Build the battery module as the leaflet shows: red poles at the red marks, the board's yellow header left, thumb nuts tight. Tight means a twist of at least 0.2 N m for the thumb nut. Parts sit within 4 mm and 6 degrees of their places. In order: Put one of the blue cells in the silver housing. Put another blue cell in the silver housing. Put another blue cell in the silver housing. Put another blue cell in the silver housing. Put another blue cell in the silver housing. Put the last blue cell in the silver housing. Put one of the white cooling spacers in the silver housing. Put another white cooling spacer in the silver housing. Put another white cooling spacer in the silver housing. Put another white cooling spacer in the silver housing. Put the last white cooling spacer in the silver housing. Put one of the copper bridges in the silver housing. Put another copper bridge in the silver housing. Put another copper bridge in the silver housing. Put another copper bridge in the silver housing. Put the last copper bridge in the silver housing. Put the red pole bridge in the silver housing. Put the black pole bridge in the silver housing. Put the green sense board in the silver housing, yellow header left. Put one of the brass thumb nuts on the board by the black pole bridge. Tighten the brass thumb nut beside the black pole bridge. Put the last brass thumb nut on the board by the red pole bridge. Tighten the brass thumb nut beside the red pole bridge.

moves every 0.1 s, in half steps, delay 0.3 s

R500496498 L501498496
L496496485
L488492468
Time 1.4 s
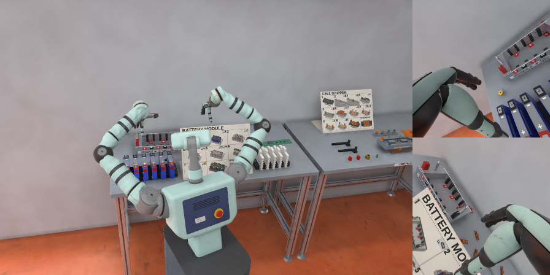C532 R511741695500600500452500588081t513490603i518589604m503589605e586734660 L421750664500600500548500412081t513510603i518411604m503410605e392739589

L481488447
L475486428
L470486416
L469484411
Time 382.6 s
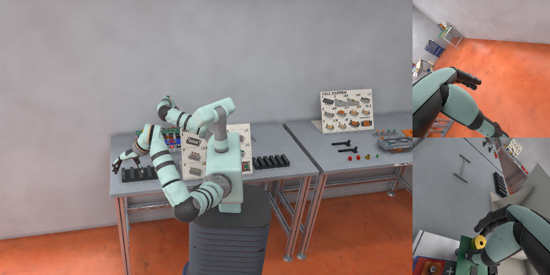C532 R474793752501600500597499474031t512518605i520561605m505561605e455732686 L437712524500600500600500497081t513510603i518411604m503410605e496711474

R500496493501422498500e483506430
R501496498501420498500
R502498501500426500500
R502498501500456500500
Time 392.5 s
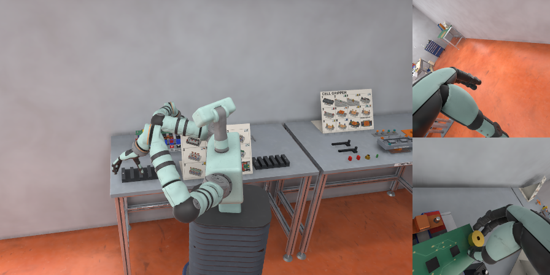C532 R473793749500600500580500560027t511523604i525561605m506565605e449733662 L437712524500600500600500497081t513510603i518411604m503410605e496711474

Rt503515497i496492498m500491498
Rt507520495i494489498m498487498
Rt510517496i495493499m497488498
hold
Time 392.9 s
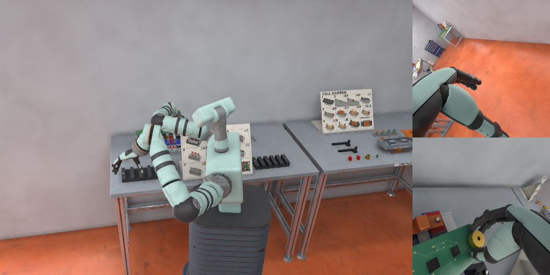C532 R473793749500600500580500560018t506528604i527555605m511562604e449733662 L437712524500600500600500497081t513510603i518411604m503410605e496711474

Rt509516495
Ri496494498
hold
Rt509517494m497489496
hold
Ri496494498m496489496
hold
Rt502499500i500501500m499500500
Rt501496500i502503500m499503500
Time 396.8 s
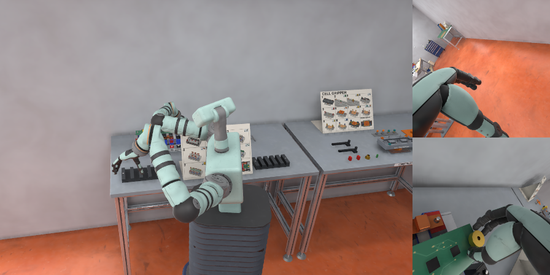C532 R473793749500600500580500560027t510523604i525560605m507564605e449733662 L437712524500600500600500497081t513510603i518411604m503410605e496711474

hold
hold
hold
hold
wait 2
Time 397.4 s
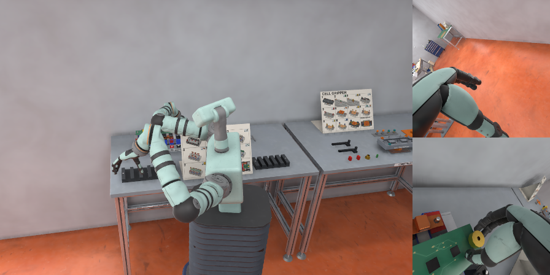C532 R473793749500600500580500560030t512518604i520561605m506561605e449733662 L437712524500600500600500497081t513510603i518411604m503410605e496711474

hold
hold
hold
hold
hold
hold
Rm500500501
hold
hold
Rm500499500
hold
hold
hold
Rm500500499
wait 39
R504498505500500503500
R505498506
R505498503
hold
R502498501
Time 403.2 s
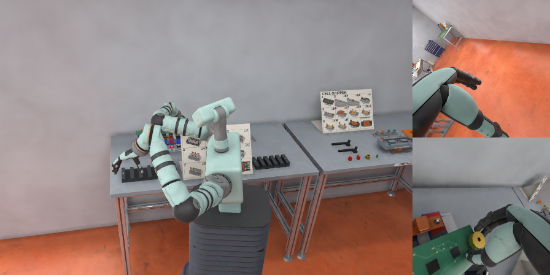C532 R473793750499600500580501560030t512518604i520561605m506561605e449733663 L437712524500600500600500497081t513510603i518411604m503410605e496711474

hold
Rt500502500i500497500m500498500
Rt500507500i500495500m500492500
R503498500501502498500t500504500i500495500m500491500
Rt500504500i500494500m500496500
R502498501500502500500t500499500i500497500m500499500
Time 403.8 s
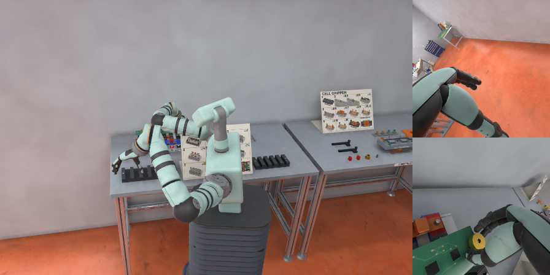C532 R473793750499600500580501560026t512520604i520558605m506559605e449733663 L437712524500600500600500497081t513510603i518411604m503410605e496711474

R502498501500512500500t501511497i499495498m499495497e501496508
R503498500500522500500t503522492i498491496m499489495
R503498500500526500500t503522492
R503496500500524500500i499491497m500489496
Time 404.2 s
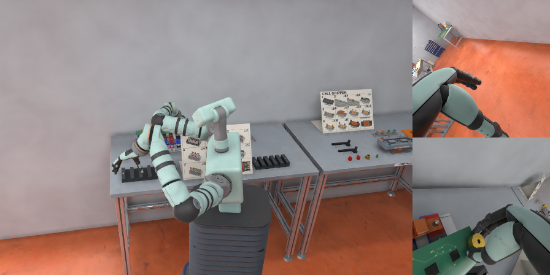C532 R473793751500600501583500556021t512522604i520554605m506556605e449733664 L437712524500600500600500497081t513510603i518411604m503410605e496711474

R503496500500516500500t503522492i499491497m500488495
Rt504524491i498489497m499486494
Rt505527489i498488496m499484493
Rt506529488m498483493
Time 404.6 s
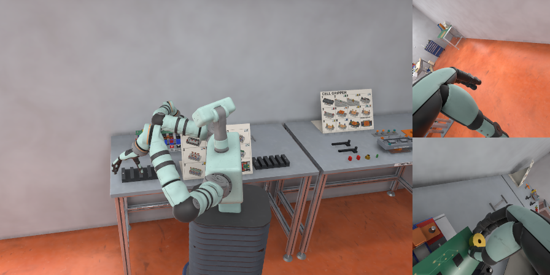C532 R473793751500600501591499542018t511524604i520553604m506556605e449734667 L437712524500600500600500497081t513510603i518411604m503410605e496711474

R504496498499502502500
R503496500499512502500
R503496500500522500500
R503496500500526500500
R503498500500526500500
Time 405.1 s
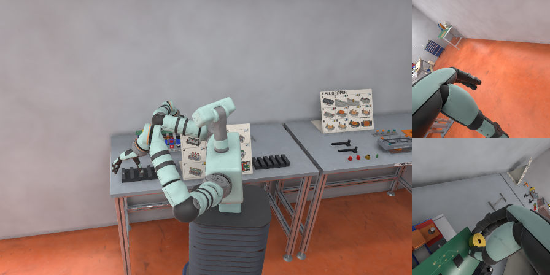C532 R473793751500600500592500540017t511525604i521553605m504555605e450734668 L437712524500600500600500497081t513510603i518411604m503410605e496711474

R503496500500516500500t508528487i497488495
R504496498
hold
Rt511528488i497489496
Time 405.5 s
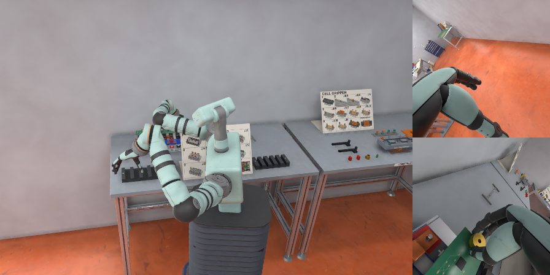C532 R473793751500600500597500523016t508525604i521552604m503555605e450735672 L437712524500600500600500497081t513510603i518411604m503410605e496711474

R504496498500502500500
R503496500500512500500
R504496501500524500500
R504496501500528503500
R503496500500526503500
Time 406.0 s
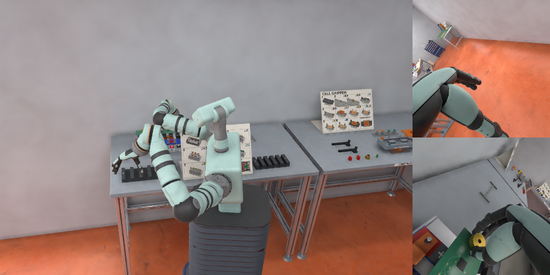C532 R473793751501600500598499519016t509525604i520552604m504555605e451735673 L437712524500600500600500497081t513510603i518411604m503410605e496711474

R503496500500516500500t513527488
hold
Rt515527488i497490496
hold
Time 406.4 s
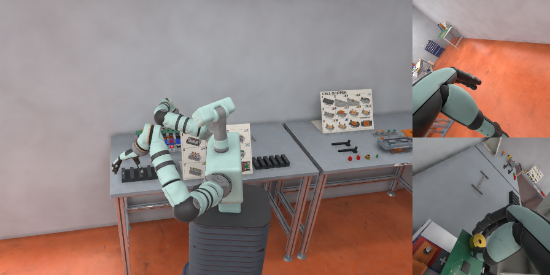C532 R473793751500600500600500503016t506525603i520551604m504556605e452734677 L437712524500600500600500497081t513510603i518411604m503410605e496711474

R503496495500504500500
R500496493499510502500t495518492i499490496m501484493
R496496492500518503500t494509497e506490516
R493496493502522501500t494507498i500491497m501487495e507490522
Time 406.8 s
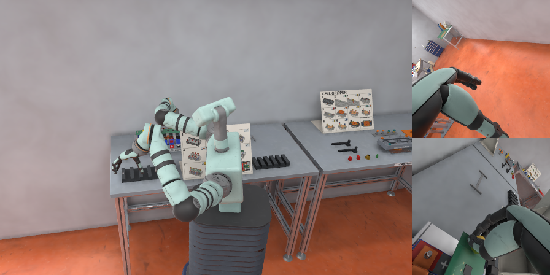C532 R474793752501600500600499501000t522543597i518547603m503552604e452734677 L437712525500600499600500497081t513510603i518411604m503410605e496711474

R495496494500522500500t493505499i499492498m500488496e507492517
Rt492500501i499494499m500490497e505494511
Rt492496502i499496499m500492497
Rt491493503i500498499m500493497
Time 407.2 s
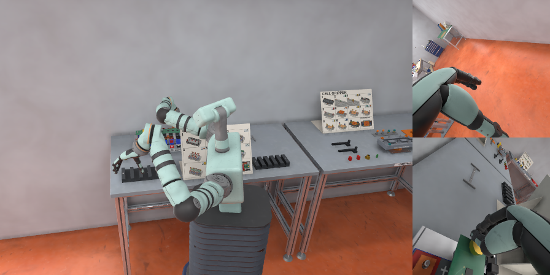C532 R475793752501600500599500486000t523544598i519548604m505552605e454733681 L437712525500600499600500497081t513510603i518411604m503410605e495711474

Rt491490504i500499500m500495498
Rt491488505i501500500m499496499
Rt490487505i501500500m499497499
Rt490486505i501500500
Rm500497499
Rt490485505
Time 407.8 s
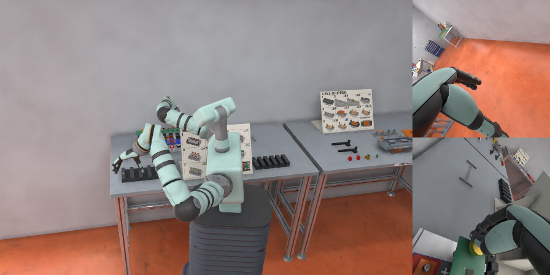C532 R475793752500600500599500484000t523542599i520550605m505553606e454732682 L437712525500600499600500497081t513510603i518411604m503410605e495711474

Ri500501500m500498499
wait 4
R500496497500500500500i500499500
hold
hold
Rm500498500
Rt492488505
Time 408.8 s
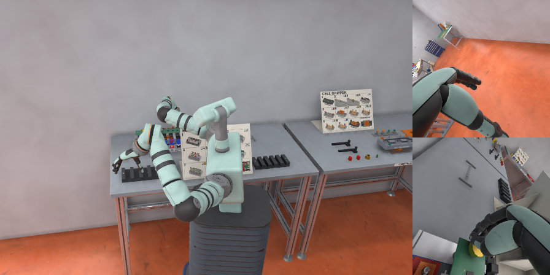C532 R475792752501600500599499483000t521540600i520551605m505552605e454732682 L437712525500600499600500497081t513510603i518411604m503410605e495711474

Rt492487505i500501500m500500499
Rt492483505i500505501m500504500
Rt492480504i500509500m500509500
Rt492479504i500509500m500509500
Rt490475504
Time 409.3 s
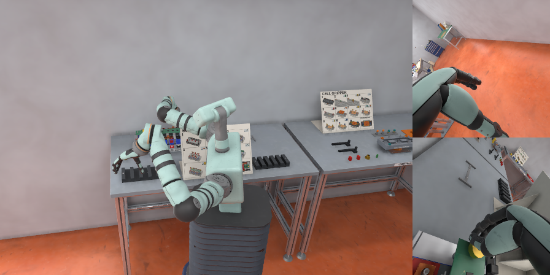C532 R476792752501600500599499483000t521539601i520551605m505551605e454732682 L437712524500600499600500497081t513510603i518411604m503410605e495711474

Rt488472504
Rt486469503
Rt485467503
Rt484468501
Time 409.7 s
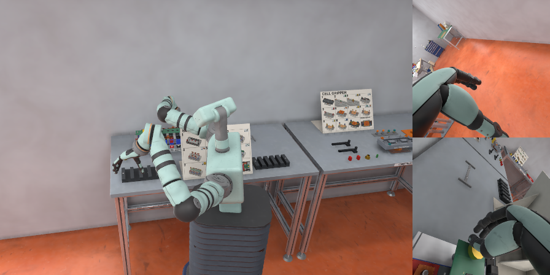C532 R476792752501600500599499483011t521536600i520560605m505560605e454732683 L437712525499600499600501497081t513510603i518411604m503410605e495711474

Rt482467501
Rt481466500
Rt481469498
Rt502504500
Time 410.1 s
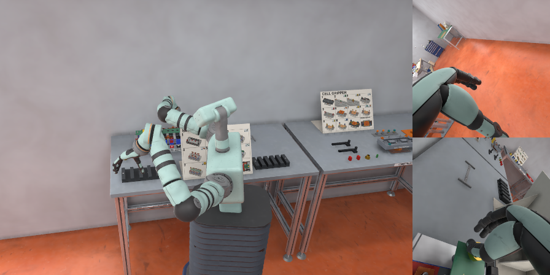C532 R477792752501600500598499483021t519528602i520560605m505560605e454732683 L438712525499600499600501497081t513510603i518411604m503410605e495711474

Rt509518502
Rt511521502
hold
R503498500
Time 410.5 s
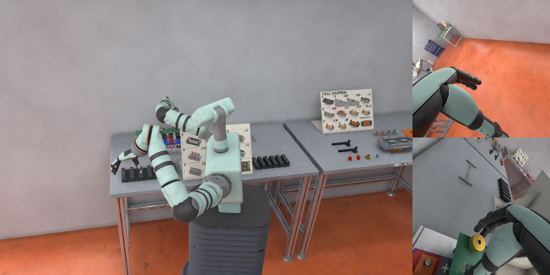C532 R474792751501600500599499484048t504500603i520560605m505561605e454732682 L436712524500600500600500497081t513510603i518411604m503410605e496711474

R503498500
hold
hold
hold
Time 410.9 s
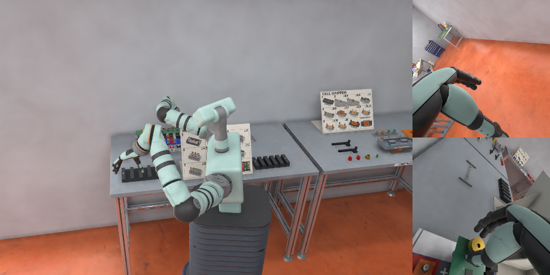C532 R475792751500600500599500484031t512517604i520560605m505561605e454732682 L437712524500600500600500497081t513510603i518411604m503410605e496711474

hold
hold
hold
Rt501501500
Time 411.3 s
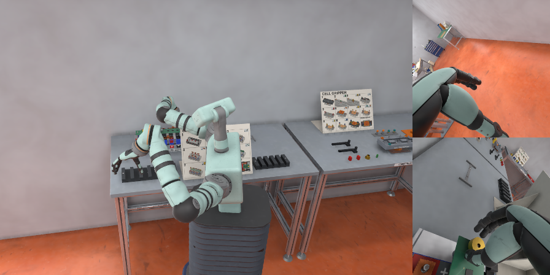C532 R475792751501600500599500484031t512517604i520560605m505561605e454732682 L437712524500600500600500497081t513510603i518411604m503410605e496711474

hold
hold
Rt500501500
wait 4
R495500494499470502500
R485504490499440502500
R489500492502432501500e482508436
R498496496502430501500
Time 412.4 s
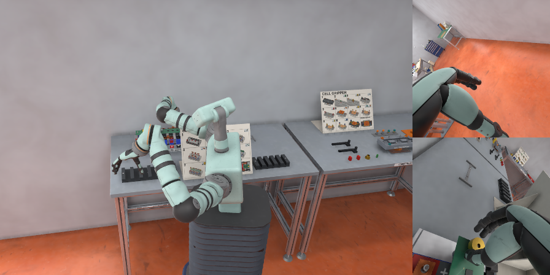C532 R475793751500600500599500487030t513518604i520560605m505561605e453733679 L437712524500600500600500497081t513510603i518411604m503410605e496711474

R502496497500430500500
R503498500500436500500
R502498501501460498500
hold
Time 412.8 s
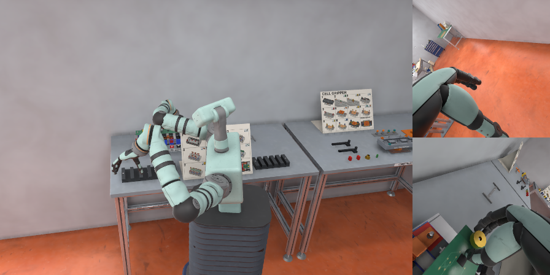C532 R473793750499600500592501539030t513518604i520560605m505561605e449734666 L437712524500600500600500497081t513510603i518411604m503410605e496711474

hold
hold
hold
hold
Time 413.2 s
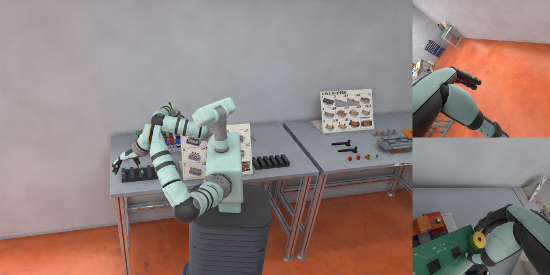C532 R473793750500600500580500560030t513518604i520561605m505561605e449734663 L437712524500600500600500497081t513510603i518411604m503410605e496711474

R498498499499500502500
hold
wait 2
Rt500504500i500495500m501500500
R500500500m501500500
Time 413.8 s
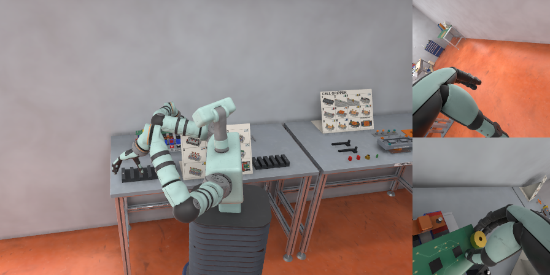C532 R472793750500600500580501560030t513518604i520561605m505562605e449733663 L437712524500600500600500497081t513510603i518411604m503410605e496711474

Rt500504500i500495500m500499500
Rt500504500i499500500m500499500
Rt500504500
hold
Rt500503500
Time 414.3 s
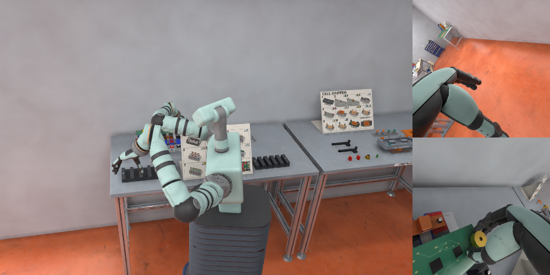C532 R472793750500600500580500560024t513524604i520559606m505562605e449734663 L437712524500600500600500497081t513510603i518411604m503410605e496711474

Rt500505499i500494499m500496499
Rt501515495i499489497m500491497
Rt503524489i498483495m499485495
Rt503526487i498483494m499484494
Ri498483494
Rm500484495
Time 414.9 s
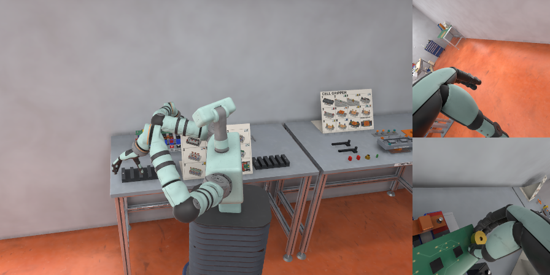C532 R472793750500600500580500560019t513528604i520557605m505561605e449734663 L437712524500600500600500497081t513510603i518411604m503410605e496711474

Rt501524488i497484495
R504496498500510500500
R503496500500530500500e501502516
R503498500500544500500
R504498498500548500500
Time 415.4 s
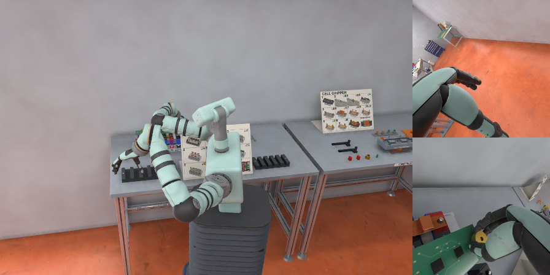C532 R472793750500600500581500559016t515530603i521556605m505561605e449734663 L437712524500600500600500497081t513510603i518411604m503410605e496711474

R503498495499550502500
R505498493499550502500
R505496493500538500500t506524488m499482493
R506496492498520499500
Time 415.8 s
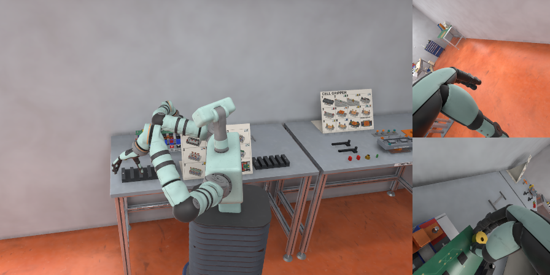C532 R472793751500600500595500531015t511530603i520554605m505561605e450735670 L437712525500600499600500497081t513510603i518411604m503410605e496711474

Rt510525488i498489496e503494507
hold
hold
hold
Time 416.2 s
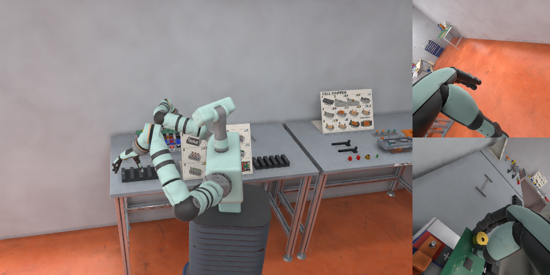C532 R472793751500600500600500510015t508530603i520553605m506561605e451734675 L437712525500600499600500497081t513510603i518411604m503410605e496711474

hold
Rt510526488i496488496
hold
hold
hold
